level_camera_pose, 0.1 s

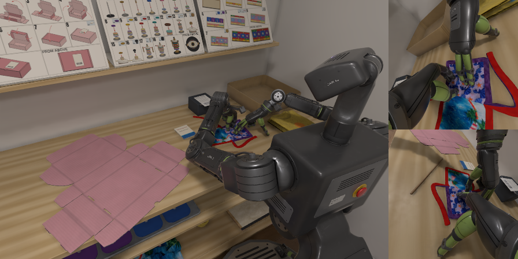R 307 705 986, 3 98 -21, -100 4 9, 96, tips 16 -28 116, 24 126 113, 5 133 117, -10 38 59, -21 38 55. L 194 695 1025, -3 100 -3, -57 -4 -82, 26, tips 15 -39 124, 21 -80 125, 4 -80 125, -10 -38 58, -21 -38 55. Base. Camera 1466, 1 57 82, 100 -2 0
R577676497503598479400504509096t500500500i500500500m500500500r500500500l500500500 L549674506497600497443496418026t500500500i500500500m500500500r500500500l500500500 B500500500

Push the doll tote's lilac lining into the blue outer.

R577677497504598479401506509096i499500500m499498502l501499501 L547671505497600497436496423026m500500501l501501501
